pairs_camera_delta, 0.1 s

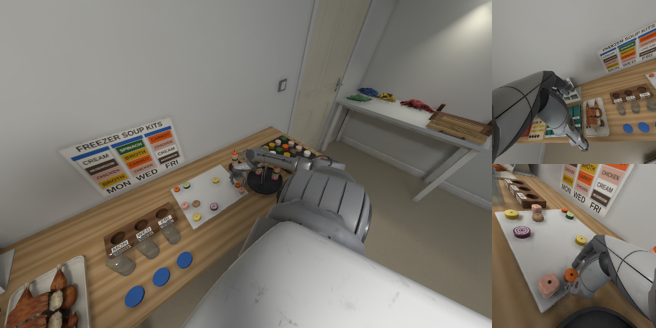R -49 113 950, -10 88 46, -95 -23 23, 22, tips 14 24 134, 16 78 135, 7 47 80, -11 43 71. L -421 74 109, 0 73 68, 86 35 -37, 104, tips 9 10 133, 25 -112 135, 6 -113 135, -11 -113 131. Base. Head -59 43. Camera 765, 0 -73 -68

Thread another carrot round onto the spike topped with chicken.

R: position x=+1 y=+3 z=+2 rotation rx=-0.2 ry=+0.1 rz=+0.1 grip=-6 thumb thumb_x=+1 thumb_y=+4 thumb_z=+0 index index_x=+0 index_y=-5 index_z=+0 middle middle_x=+0 middle_y=+0 middle_z=+0 ring ring_x=+0 ring_y=+0 ring_z=+0 | L: position x=+0 y=+0 z=+0 | base forward=+0 left=+0 turn_left=+0.0
